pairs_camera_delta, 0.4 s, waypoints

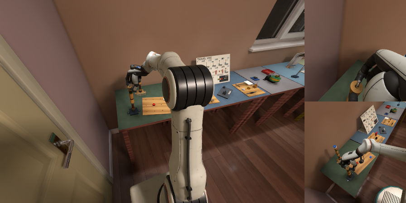R -160 -87 835, -32 82 48, -53 -58 62, 14, tips 25 42 154, 25 89 156, 9 64 89, -14 61 79, -31 60 72. Camera 738, 0 -74 -67

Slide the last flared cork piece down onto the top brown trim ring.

position x=+2 y=+0 z=+1 grip=+3 thumb thumb_x=-1 thumb_y=-3 thumb_z=-1 index index_x=+0 index_y=+3 index_z=+0 middle middle_x=+0 middle_y=+0 middle_z=+1 ring ring_x=+0 ring_y=-1 ring_z=+0 little little_x=+1 little_y=+0 little_z=+1
